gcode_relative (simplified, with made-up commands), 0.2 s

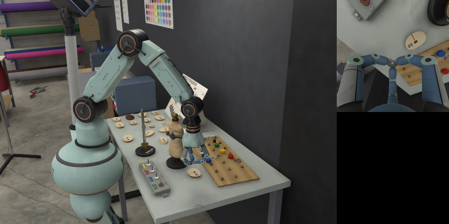R 353 -322 111, 0 0 -100, 93 36 1, 20, tips 0 -19 132, 16 8 132, -15 8 132. Base. Camera -127 -1374 782, 32 88 -35, 93 -35 -5

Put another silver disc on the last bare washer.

G91 G1 X-41.3 Y5.4 Z-3.1 A-0.3 B0.0 C-6.2 S5.3
